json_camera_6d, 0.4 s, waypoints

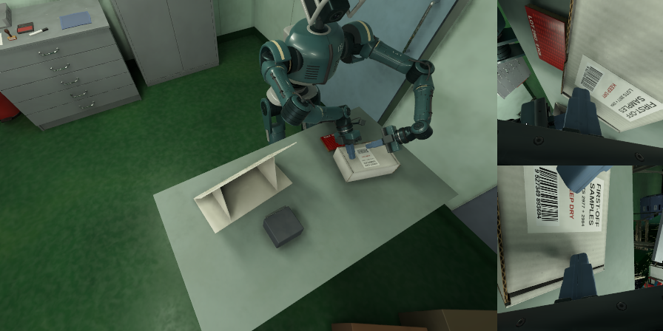R 475 -43 1105, 35 89 28, 39 13 -91, 0. L 557 -90 1112, -64 25 72, 20 97 -16, 0. Base. Camera 988, 1 -55 -83
{"right": {"position": [0.475, -0.043, 1.105], "rotation": [0.851, -0.429, 0.303, 0.391, 0.133, -0.911], "gripper": 0.000}, "left": {"position": [0.557, -0.090, 1.112], "rotation": [0.739, -0.041, 0.672, 0.196, 0.968, -0.156], "gripper": 0.000}, "base": [0.000, 0.000, 0.000]}

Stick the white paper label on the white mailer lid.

{"right": {"position": [0.460, -0.099, 1.077], "rotation": [0.852, -0.427, 0.302, 0.390, 0.132, -0.911], "gripper": 0.031}, "left": {"position": [0.616, -0.125, 1.084], "rotation": [0.807, -0.028, 0.589, 0.211, 0.947, -0.244], "gripper": 0.027}, "base": [0.000, 0.000, 0.000]}
